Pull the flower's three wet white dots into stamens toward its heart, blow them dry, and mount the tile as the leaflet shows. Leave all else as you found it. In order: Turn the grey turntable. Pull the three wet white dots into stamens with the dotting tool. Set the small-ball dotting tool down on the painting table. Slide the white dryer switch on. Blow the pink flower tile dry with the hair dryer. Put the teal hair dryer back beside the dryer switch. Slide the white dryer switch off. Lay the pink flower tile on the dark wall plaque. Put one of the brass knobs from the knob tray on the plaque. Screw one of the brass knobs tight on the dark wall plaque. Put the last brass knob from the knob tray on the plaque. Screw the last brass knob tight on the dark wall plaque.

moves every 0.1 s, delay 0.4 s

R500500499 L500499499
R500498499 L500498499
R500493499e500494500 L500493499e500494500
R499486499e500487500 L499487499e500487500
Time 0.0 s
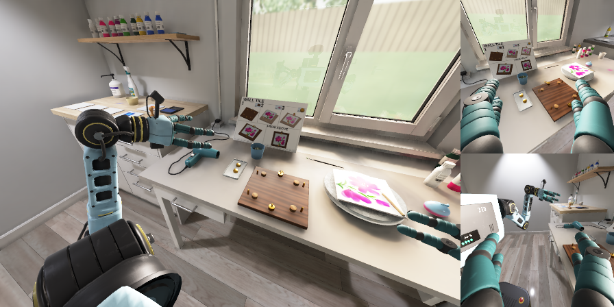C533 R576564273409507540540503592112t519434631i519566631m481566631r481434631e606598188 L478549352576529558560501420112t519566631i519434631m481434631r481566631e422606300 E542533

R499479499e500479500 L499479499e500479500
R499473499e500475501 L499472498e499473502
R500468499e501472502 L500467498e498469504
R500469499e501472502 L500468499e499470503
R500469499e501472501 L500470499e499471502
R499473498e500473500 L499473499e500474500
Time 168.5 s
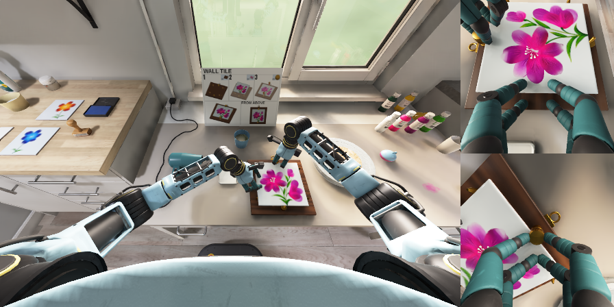C555 R557649342500600500566500575019t519482631i519517631m481507627r481494627e593593274 L526652319556583500500500400030t519523631i519477631m481477631r481523631e432604276 E500555

R488499502500571499500 Lr500499500
R490499503500560500500 Lm500497501
R493500504500544500500
R496500502500526500500 Lr500499501
hold
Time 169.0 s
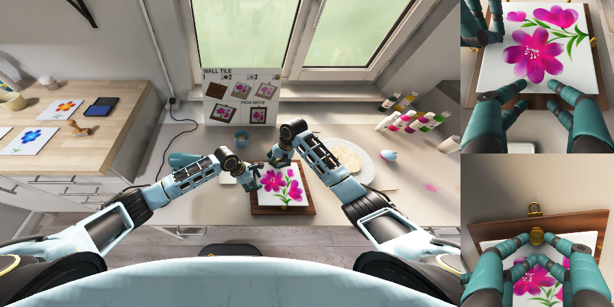C555 R552649340500600500598500479019t518482630i519517632m481507627r481494627e587599272 L526652319556583500500500400030t519523631i519477631m481477631r481524631e432604276 E500555

hold
Lr500500501
hold
hold
R500499500500495500500t500505499i500491497m500497499r500503499
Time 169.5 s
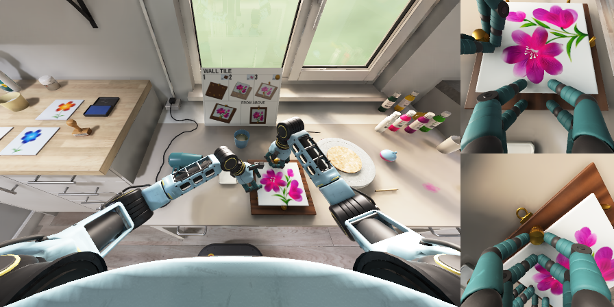C555 R550649341499600500575500434019t518482630i519517632m481507627r481494627e580603271 L526652319556583500500500400030t519523631i519477631m481477631r481523631e432604276 E500555

R501499499500487500500t500499500i500499500m500501500r500501500
R504498498500467500500t500498500i500502500m500502500r500498500e515492502 Lm500498502
R507498497500448500500t500496500i500504500m500504500r500496500e522488503
R511498497500433500500t500492500i500508499m500511501r500487501e526484503
R512499497500427500500t500495500i500508498m500513502r500485502 Lm500498501
R513500500500425500500i500504499m500512503r500487503
R512500502500425500500m500508502r500491502
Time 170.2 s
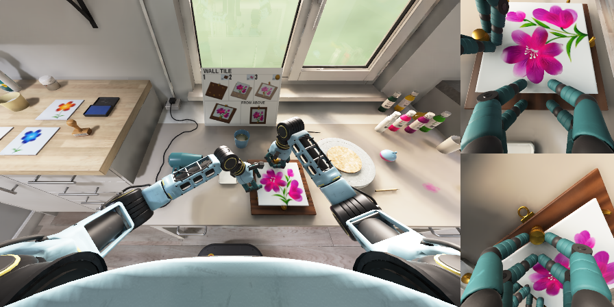C555 R550649341500600500583500445022t518481631i519519632m481508628r481494628e581602272 L526652319556583500500500400030t519523631i519477631m481477631r481523631e432604276 E500555

R511500506500426500500
R509500508500426501500m500503501
R507500510499426500500
R505499511499425500500r500499500
R502499512500425500500m500501500
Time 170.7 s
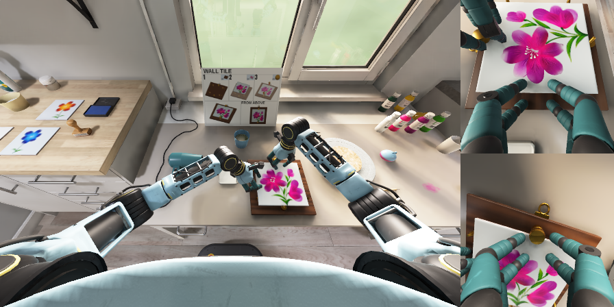C555 R555649340501600500591499542036t518475631i519526631m481522630r481478630e591596273 L526652319556583500500500400030t519523631i519477631m481477631r481523631e432604276 E500555

R499499512500425501500
R496499512500425501500
R494500511500425500500e497486514
R492500509500425500500
R491500507500425500500
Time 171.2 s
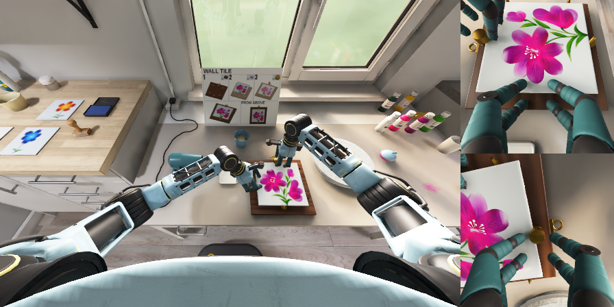C555 R558649344500600500507500600035t518475631i519526631m481525631r481475631e594590277 L526652319556583500500500400030t519523631i519477631m481477631r481523631e432604276 E500555

R489499505500425500500
R488499502500426500500
R488499500500426500500
R488500497500426500500 Lr500500499
R489500495500425500500 Lm500498500
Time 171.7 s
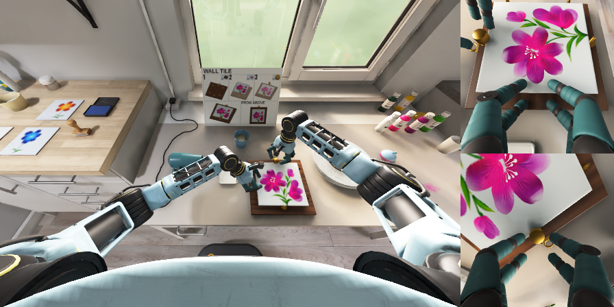C555 R556649349500600500415500552035t518475631i519526631m481525631r481475631e592585283 L526652319556583500500500400030t519523631i519477631m481477631r481523631e432604276 E500555

R490500492500425500500
R492499490500425500500 Lr500499500
R494500489500425500500
R497500488500425500500e508491500 Lr500499501
R499501488500428500500e509490500
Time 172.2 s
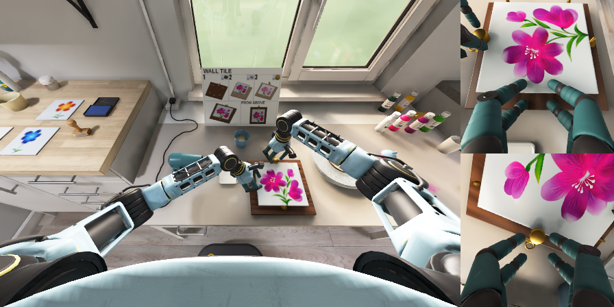C555 R551649349500600500413500450035t518475631i519526631m481525631r481475631e591582285 L526652319556583500500500400030t519523631i519477631m481477631r481524631e432604276 E500555

R501500490499441500500 Lm500498502
R501500493499457500500
R501500496499476500500
R501500498500489500500
Lm500498501
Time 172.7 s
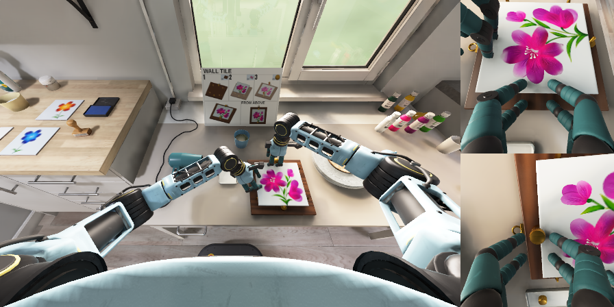C555 R549649344500600501503501400035t518475631i519526631m481526631r481475631e594579285 L526652318556583500500500400030t519523631i519477631m481477630r481523631e432604276 E500555

Lr500499501
hold
hold
Rt500511500i500488500m500489500r500511500
R499501500500501500500t500502499i500496499m500495499r500504499
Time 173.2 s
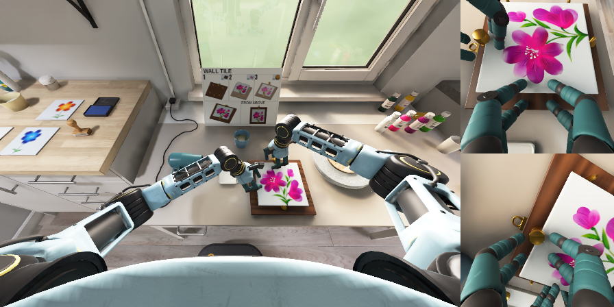C555 R549649343500600500541500409035t518475631i519526631m481526631r481475631e596578285 L526652319556583500500500400030t519523631i519477631m481477631r481523631e432604276 E500555

R499501502500510500500t500503500i500497500m500497500r500503500 Lm500499501
R498501503500521500500i500495500m500495500r500504500
R498500506500541500500t500498501i500496501m500496501r500503501
R498500509500557500500i500496500m500496500r500504500
R500500511500568500500t500502500i500497499m500498499r500502500
R502500512500572500500t500507498i500491496m500493497r500507497 Lr500500501
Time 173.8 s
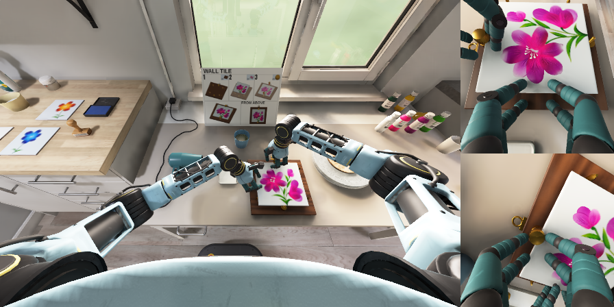C555 R549649343500600500539500408025t518479630i519521631m481520631r481480630e596578285 L526652319556583500500500400030t519523631i519477631m481477631r481523631e432604276 E500555

R505500511500574500500t500511497i500485494m500487495r500512495 Lr500501500
R507500510501574500500t500509496i500483493m500487494r500513494
R509500508501574500500t500510497i500482494m500490496r500510496
R511500506500574499500e499504498
R512500503500574500500t500508498i500482493
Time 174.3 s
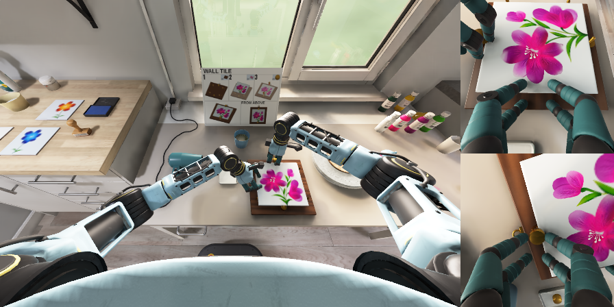C555 R549649346500600500464500407022t518481631i519518631m481514630r481485630e592580286 L526652319556583500500500400030t519523631i519477631m481477631r481523631e432604276 E500555

R512500501500574500500
R512500498500574500500
R512500496500574499500
R510500493500574499500
R508500491500572499500 Lr500500501
